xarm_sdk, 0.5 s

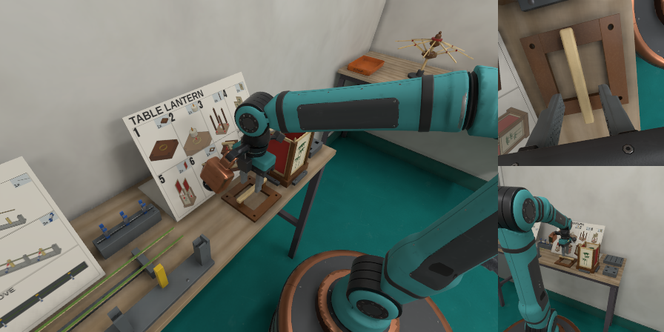R 449 153 851, 0 0 -100, -99 -15 0, 42. Base. Camera 82 524 1372, 54 -53 -66, -66 -75 6
arm.set_servo_cartesian([449.0, 153.0, 850.8, -179.7, 0.0, -81.6])
arm.set_gripper_position(321)
base.move(0.0, 0.0, 0.0)

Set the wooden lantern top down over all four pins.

arm.set_servo_cartesian([448.9, 152.7, 814.6, -180.5, 0.1, -81.6])
base.move(0.0, 0.1, 0.0)
